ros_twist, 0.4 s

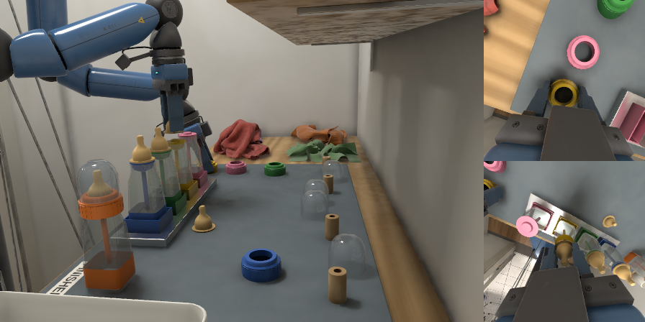R 406 42 183, 0 0 -100, 61 -79 0, 31. L 407 293 29, 33 8 -94, 22 -98 0, 55. Base. Camera 700 -765 306, -18 95 -24, 98 17 -5

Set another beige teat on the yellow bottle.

right_twist: {linear: {x: 0.002, y: 0.001, z: -0.031}, angular: {x: 0.00, y: 0.00, z: 0.00}}
right_gripper: {position: 0.029}
left_twist: {linear: {x: 0.000, y: 0.000, z: 0.000}, angular: {x: 0.00, y: 0.00, z: 0.00}}
left_gripper: {position: 0.052}
cmd_vel: {linear: {x: 0.000, y: 0.000}, angular: {z: 0.000}}
